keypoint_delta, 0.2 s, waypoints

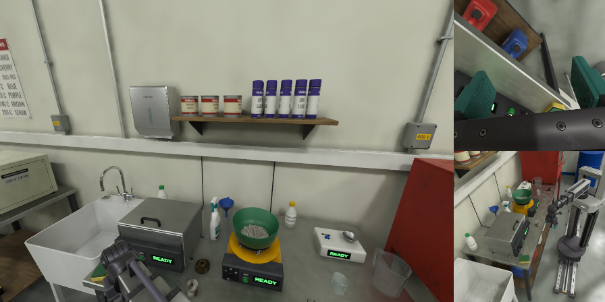R -340 642 414, 0 100 0, -72 0 -69, 94. Base. Camera 832, 0 28 96, 100 0 0

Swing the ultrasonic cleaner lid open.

R502499499499500500499500500 B529518465
